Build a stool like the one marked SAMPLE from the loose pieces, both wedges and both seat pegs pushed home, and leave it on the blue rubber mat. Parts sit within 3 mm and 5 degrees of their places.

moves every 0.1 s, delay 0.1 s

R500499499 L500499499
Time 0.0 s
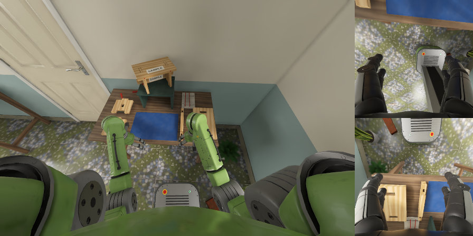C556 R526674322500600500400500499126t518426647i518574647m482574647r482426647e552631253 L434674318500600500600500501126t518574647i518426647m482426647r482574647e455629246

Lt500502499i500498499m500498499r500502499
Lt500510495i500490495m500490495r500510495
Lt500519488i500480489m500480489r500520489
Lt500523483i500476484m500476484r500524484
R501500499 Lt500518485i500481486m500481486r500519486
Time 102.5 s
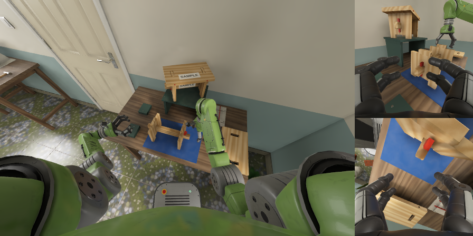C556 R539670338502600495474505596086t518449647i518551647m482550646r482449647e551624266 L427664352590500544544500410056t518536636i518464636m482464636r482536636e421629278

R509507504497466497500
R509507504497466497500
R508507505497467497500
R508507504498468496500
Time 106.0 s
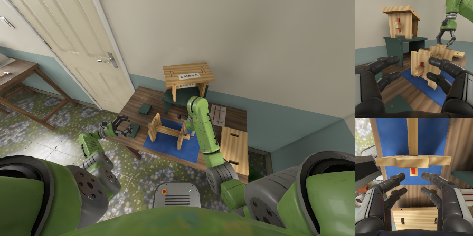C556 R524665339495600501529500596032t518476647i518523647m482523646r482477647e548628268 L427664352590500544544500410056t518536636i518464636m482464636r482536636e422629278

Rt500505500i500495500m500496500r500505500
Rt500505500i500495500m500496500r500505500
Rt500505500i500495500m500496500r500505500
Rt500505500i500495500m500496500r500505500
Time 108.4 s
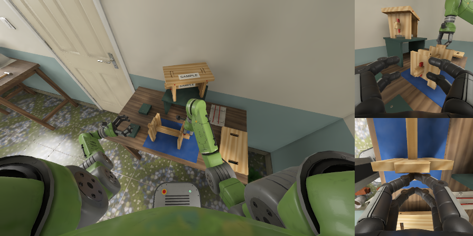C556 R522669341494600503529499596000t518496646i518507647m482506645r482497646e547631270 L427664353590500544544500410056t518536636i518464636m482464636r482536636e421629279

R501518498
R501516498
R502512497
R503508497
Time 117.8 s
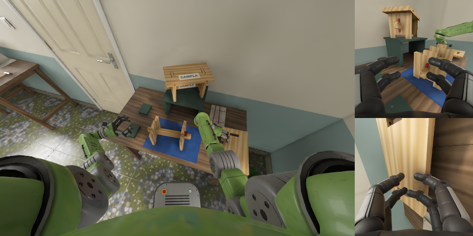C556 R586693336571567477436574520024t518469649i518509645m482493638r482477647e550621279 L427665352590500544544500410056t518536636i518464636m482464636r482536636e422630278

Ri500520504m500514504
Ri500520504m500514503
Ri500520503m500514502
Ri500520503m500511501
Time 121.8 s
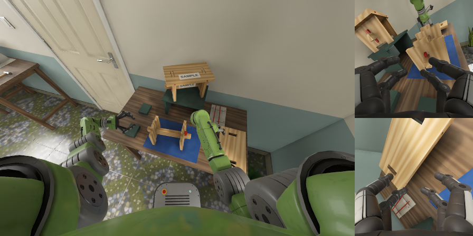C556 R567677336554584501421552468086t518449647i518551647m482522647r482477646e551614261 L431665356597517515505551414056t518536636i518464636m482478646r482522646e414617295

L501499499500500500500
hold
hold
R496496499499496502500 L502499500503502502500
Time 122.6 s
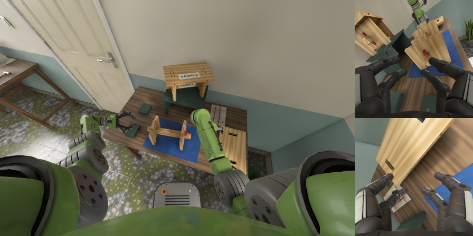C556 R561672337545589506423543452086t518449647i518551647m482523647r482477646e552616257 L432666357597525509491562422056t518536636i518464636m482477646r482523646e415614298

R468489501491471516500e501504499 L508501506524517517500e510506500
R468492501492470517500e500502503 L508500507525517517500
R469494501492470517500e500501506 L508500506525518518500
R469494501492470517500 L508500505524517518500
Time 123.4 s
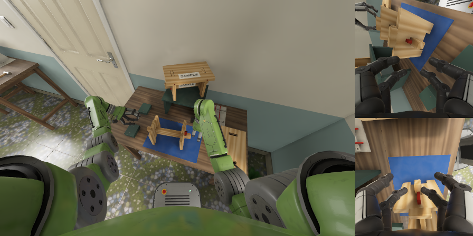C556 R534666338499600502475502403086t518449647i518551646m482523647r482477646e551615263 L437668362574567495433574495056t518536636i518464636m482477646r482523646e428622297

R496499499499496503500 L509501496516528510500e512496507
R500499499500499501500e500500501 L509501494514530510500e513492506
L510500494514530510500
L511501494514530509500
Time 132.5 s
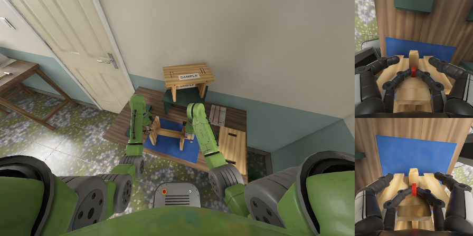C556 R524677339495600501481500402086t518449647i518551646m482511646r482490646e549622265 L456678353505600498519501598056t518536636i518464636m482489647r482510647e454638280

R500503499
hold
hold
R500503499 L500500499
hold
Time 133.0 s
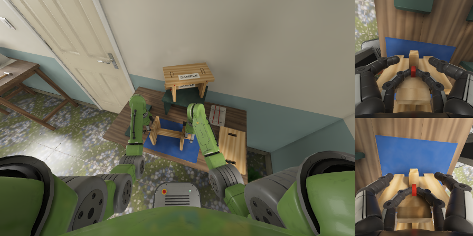C556 R524678340495600501481500402086t518449647i518551646m482511646r482490646e549622265 L456678353505600498519500598056t518536636i518464636m482489647r482510647e454638280

R500504498
L500500499
R500503498
hold
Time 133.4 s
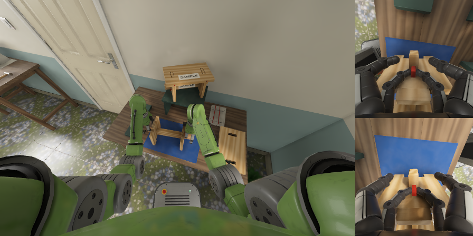C556 R524679339495600501481500402086t518449647i518551646m482511646r482490646e549623265 L456678353505600499519500598056t518536636i518464636m482489647r482510647e454638280

hold
Rm500510500r500490500
Rm500515502r500492498
Rm500517503r500492498
Rm500518503r500490500
Rm500516501r500495502
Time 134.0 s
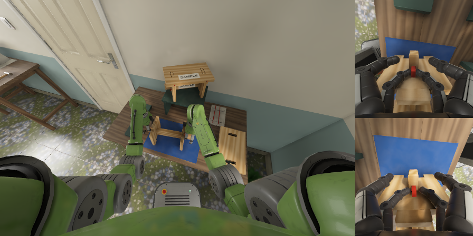C556 R524679339495600500481499402086t518449647i518551646m482525649r482482645e549623265 L456678352505600498519501598056t518536636i518464636m482489647r482510647e454638279

Rm500514499
Rm500513498r500501501
Rm500513498
Rm500511498
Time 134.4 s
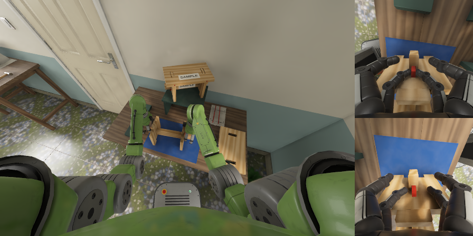C556 R524679339495600500481500402086t518449647i518551646m482542648r482478647e549623265 L456678352505600498519501598056t518536636i518464636m482489647r482510647e454638279

hold
hold
Lm500494500r500506500
Lm500490500r500511500
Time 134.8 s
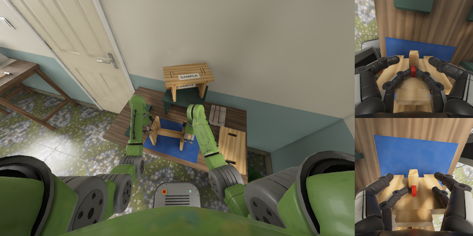C556 R524679339495600500481500402086t518449647i518551646m482551647r482479647e549623265 L456678352505600498519501598056t518536636i518464636m482489647r482510647e454638279

Lm500492498r500509498
Lm500490499r500511499
Lm500487501r500513501
Lm500484501r500516501
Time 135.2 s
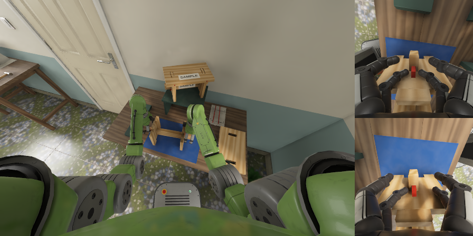C556 R524679339495600500481500402086t518449647i518551646m482551647r482479647e549623265 L456678352505600498519501598056t518536636i518464636m482479645r482521645e454638279

Lm500486501r500514501
hold
Lr500505500
hold
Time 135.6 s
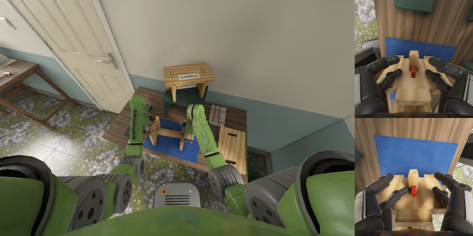C556 R524679339495600500481500402086t518449647i518551646m482551647r482479647e549623265 L456678352505600498519501598056t518536636i518464636m482464647r482536647e454638279

hold
R504497499 L497497500
R509493498 L492493501
R517488497500502499500 L485488502499498499500
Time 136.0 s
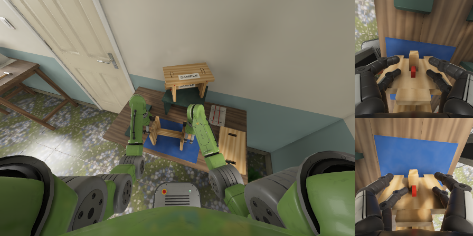C556 R524679339495600500481500402086t518449647i518551646m482551647r482479647e549623265 L456678352505600498519501598056t518536636i518464636m482463647r482537646e454638280

R524486496501504498500 L480486502498494498500
R529488499503511494500 L480488500494486496500
R532492502505519490500 L483491497489479494500
R534497506507526486500 L487494495486473492500
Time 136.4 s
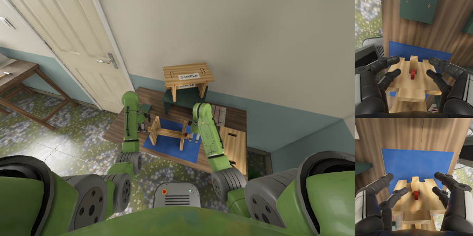C556 R535674339500600504471504404086t518449647i518551646m482551647r482479647e551621261 L448673353510599494506506600056t518536636i518464636m482463647r482538646e450631285

R534500509508530484500 L489496494485470491500
R534502510508531483500 L490497494485469490500
R534503510508531482500 L490497494484469490500
R534505507509532482500 L489497494484468491500
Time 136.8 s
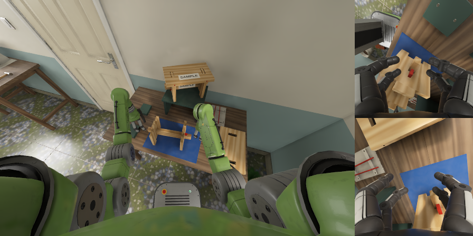C556 R548674342521597509441520422086t518449647i518551646m482551646r482479647e551623262 L445671351526595482471526592056t518536636i518464636m482463647r482538646e445623288

R534509503509532482500 L489497494484468491500
R535516496509532482500 L490498492485468490500
R535522491509532482500 L490497492485469490500
R535525488509532482500 L490497492485469490500
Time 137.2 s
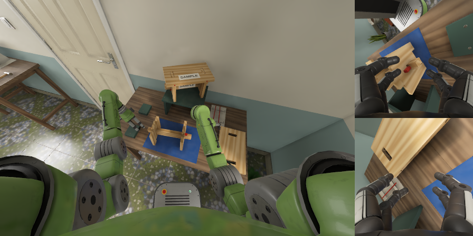C556 R565679343550586503420548463086t518449647i518551646m482551646r482479647e550627266 L440670348551583479438553558056t518536636i518464636m482463647r482538646e437614289

R536526488509531482500 L490497493484469490500
R535525488509530483500 L491498493483469490500
R532524489508528485500 L491498495482471490500e484486498
R524518491506521489500 L491498497480474488500e481487506
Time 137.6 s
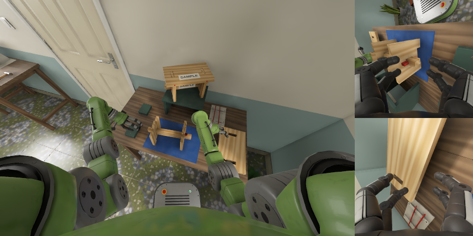C556 R580689338568572486427569505086t518449647i518551646m482551646r482479647e550630273 L437669346570571488431571513056t518536636i518464636m482463647r482538646e430610288

R515511494504513493500e501502508 L492498500477477486500e478494513
R507505497502506496500e500498507 L492499502475480484500e476499517
L492498504474481484500
L492498503474481484500
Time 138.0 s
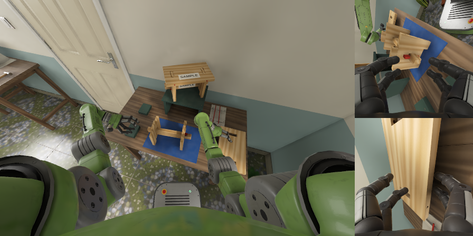C556 R585692336571567477437575520086t518449647i518551646m482551646r482479647e550629276 L434667347586551492449580467056t518536636i518464636m482463647r482538646e420606294

L493498503474481484500
L493498503474480484500
L493498503474480484500
L494498502474481484500
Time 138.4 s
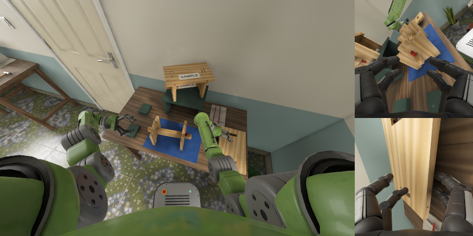C556 R585692336571567478437575520086t518449647i518551646m482551646r482479647e550629276 L431666349596528502482568429056t518536636i518464636m482463647r482538646e411606298

L494498502475481483500
L495498502474480483500e508536474
L495498502474480484500e517542466
Re500502500 L497498499475482484500e519535467
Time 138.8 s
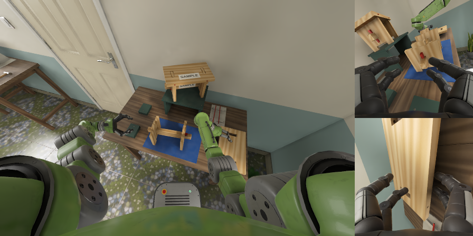C556 R585692336571566478437575520086t518449647i518551646m482551646r482479647e551629276 L428666351597511520514541410056t518536636i518464636m482463647r482538646e409611295

L496496501477483485500
L498499500483486488500
L499498500490491492500
L500499500495496496500
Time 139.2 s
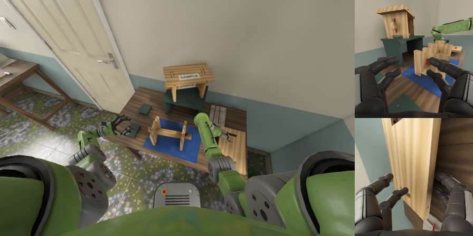C556 R585693336571567478436575520086t518449647i518551646m482551646r482479647e550631276 L426665353592501540540506409056t518536636i518464636m482463647r482538646e416623283

L500499500498498499500
hold
L501499498
L501498498500500500500
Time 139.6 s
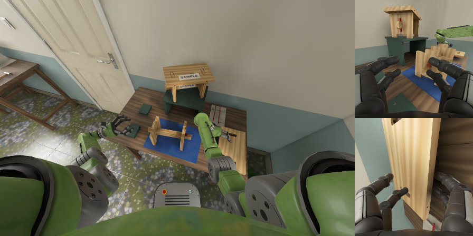C556 R585693336571566478437575520086t518449647i518551646m482551646r482479647e550631276 L425666353590500544544500410056t518536636i518464636m482463647r482538646e417624281

hold
hold
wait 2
L502499499
hold
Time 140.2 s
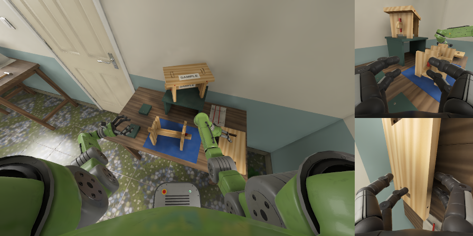C556 R585693336571567478436575520086t518449647i518551646m482551646r482479647e550631276 L425665353590500544544500410056t518536636i518464636m482463647r482538646e417624281

hold
hold
Rr500515497
Rr500518493
Rr500518493
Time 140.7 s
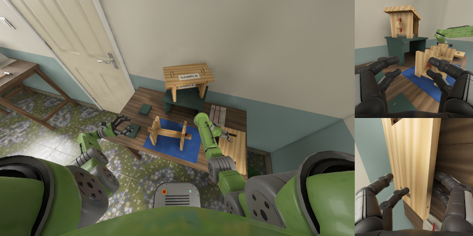C556 R585693336571567478436575520086t518449647i518551646m482551646r482485645e550631276 L426665353590500544544500410056t518536636i518464636m482463647r482538646e417624281

Rr500517491
Rr500516490
Rr500516489
Rr500512490
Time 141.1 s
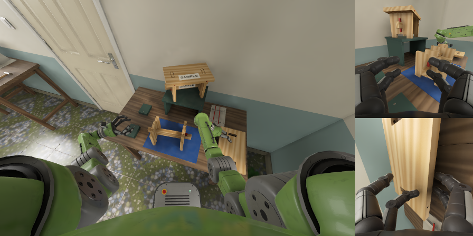C556 R585693336571567478436575520086t518449647i518551646m482551646r482509632e550631276 L426665353590500544544500410056t518536636i518464636m482463647r482538646e417624281

Rr500508492
Rr500504493
Rr500502494
Rr500502494
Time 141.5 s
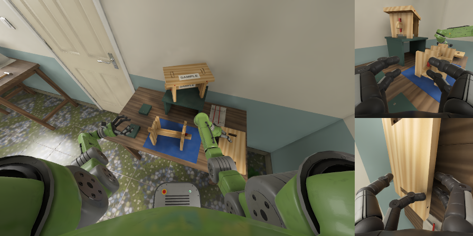C556 R585693336571567478436575520086t518449647i518551646m482551646r482517623e550631276 L426665353590500544544500410056t518536636i518464636m482463647r482538646e417624281

Rr500502494
Rr500501494
Rr500501494
hold
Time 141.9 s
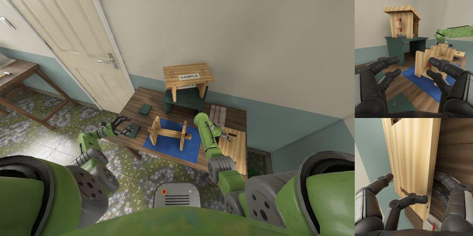C556 R585693336571567478436575520086t518449647i518551646m482551646r482519616e550631276 L426665353590500544544500410056t518536636i518464636m482463647r482538646e417624281

hold
hold
R500501499499500496500
R500503499498500491500t500502499
R502502499496500486500
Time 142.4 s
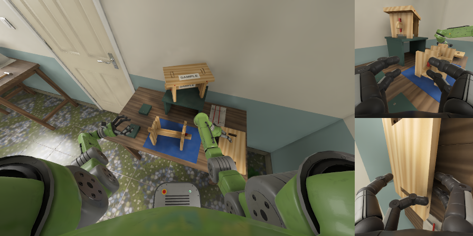C556 R585693336574564477439577519086t518449647i518551646m482551646r482519613e549631278 L425665353590500544544500410056t518536636i518464636m482463647r482538646e417624281

R506499498494500482500t500503499
R509498497494500483500t500503499
R511498496496500486500
R510498496497500490500t500502499
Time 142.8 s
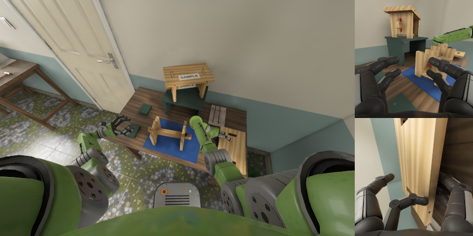C556 R588693335586543473459590513083t518453645i518551646m482551646r482519613e547630285 L426666353590500544544500410056t518536636i518464636m482463647r482538646e417624281

R507498496498500493500t500502500r500500501
hold
hold
R501499499500500500500
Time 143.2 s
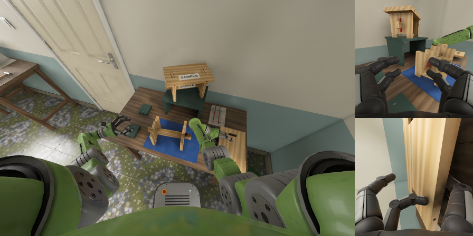C556 R590692335589535472467594511080t518455645i518551646m482551646r482519614e547630287 L426665353590500544544500410056t518536636i518464636m482463647r482538646e417624281

hold
Ri500491500m500492500
Ri500480500m500480500
Ri500480499m500480499
Ri500480498m500480498
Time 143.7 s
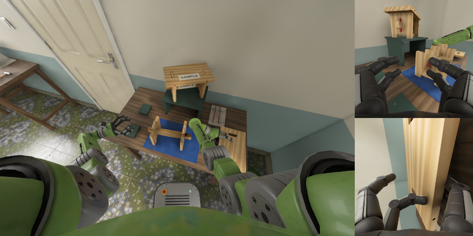C556 R590692334589535472467594511071t518455645i518542647m482542647r482516616e547630287 L426665353590500544544500410056t518536636i518464636m482463647r482538646e417624281

Ri500480497m500480497r500505496
Rt500501499r500508494
Ri500481497m500481497r500509495
Rt500498501i500481497r500509496
R501499499
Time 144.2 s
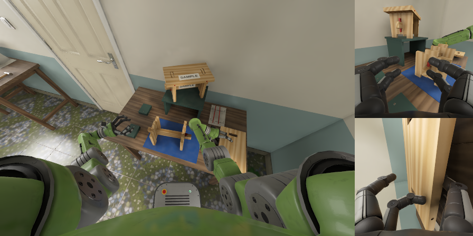C556 R590692334589535472467594511069t518456644i518540647m482541647r482515616e546630287 L425665353590500544544500410056t518536636i518464636m482463647r482538646e417624281

hold
hold
hold
hold
hold
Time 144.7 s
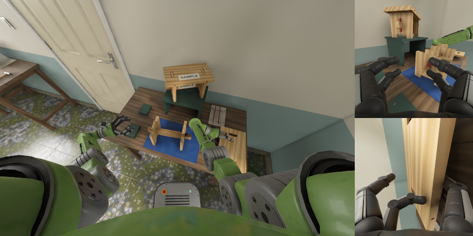C556 R590692334589535472467594511071t518453646i518540647m482541647r482515616e547630287 L425665353590500544544500410056t518536636i518464636m482463647r482538646e417624281

R501498499
hold
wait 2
R502496498499500499500
R503493498498500497500
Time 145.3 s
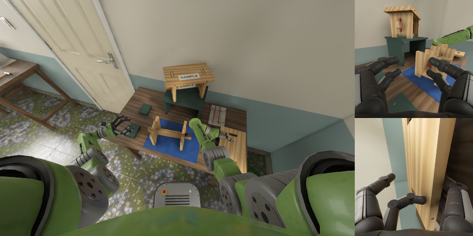C556 R590692334589535472467594511071t518454646i518541647m482541647r482515616e547630287 L425665353590500544544500410056t518536636i518464636m482463647r482538646e417624281

R504488497498500496500
R505483496498501494500
R506479495497501492500
R507476494497501491500
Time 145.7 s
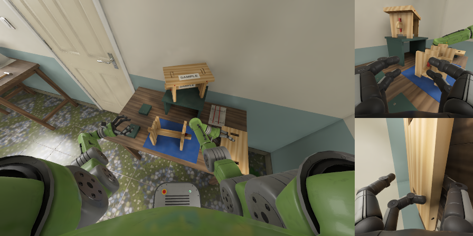C556 R592687333591529471472596510071t518453646i518541647m482542647r482515616e547629286 L425665353590500544544500410056t518536636i518464636m482463647r482538646e417624281

R506476495497501491500
R506480495497501492500
R504486496
R503491497498500496500
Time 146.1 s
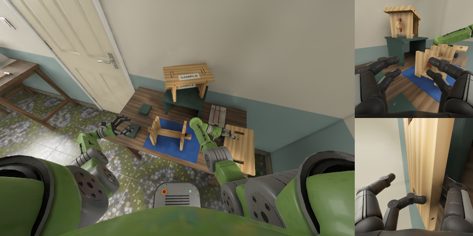C556 R594679332593520469481598507072t518453646i518541647m482542647r482515616e547627285 L425665353590500544544500410056t518536636i518464636m482463647r482538646e417624281

R502495498
hold
hold
hold
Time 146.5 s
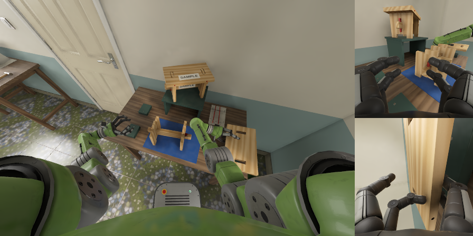C556 R595677331594517469484599506071t518453646i518541647m482542647r482515616e548627285 L425665353590500544544500410056t518536636i518464636m482463647r482538646e417624281

R500495498500500500500
R499490498500499501500e500495495
R497481496500496503500e501494483 Le500502501
R495474493501493505500
